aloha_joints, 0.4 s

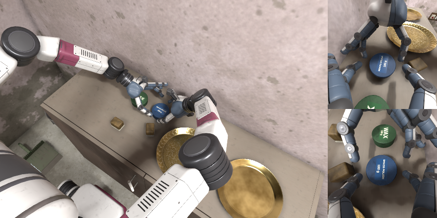R joints 103 16 43 56 -7 -52 -10, 664 -65 39, -6 64 -77, 99 12 3, 94, tips 0 -57 145, 23 100 131, 0 55 146, -23 100 131. L joints 103 18 45 70 17 -32 -18, 658 -16 62, 12 -81 -57, -99 -14 -1, 95, tips 0 57 145, 23 -103 129, 0 -56 147, -23 -103 129. Torso joints 187. Camera 231 -312 837, 46 27 -84, 55 -84 3
[1.803, 0.306, 0.779, 1.220, 0.298, -0.559, -0.310, 0.75, 0.000, 0.057, 0.145, 0.023, -0.103, 0.129, 0.000, -0.056, 0.147, -0.023, -0.103, 0.129, 1.792, 0.283, 0.752, 0.971, -0.124, -0.908, -0.174, 0.74, 0.000, -0.057, 0.145, 0.023, 0.100, 0.131, 0.000, 0.055, 0.146, -0.023, 0.100, 0.131, 0.187]

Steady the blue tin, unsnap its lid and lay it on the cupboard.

[1.780, 0.302, 0.786, 1.207, 0.298, -0.553, -0.323, 0.75, 0.000, 0.057, 0.145, 0.023, -0.103, 0.129, 0.000, -0.056, 0.146, -0.023, -0.103, 0.129, 1.742, 0.260, 0.756, 0.933, -0.119, -0.891, -0.193, 0.75, 0.000, -0.057, 0.145, 0.023, 0.103, 0.129, 0.000, 0.055, 0.146, -0.023, 0.103, 0.129, 0.187]
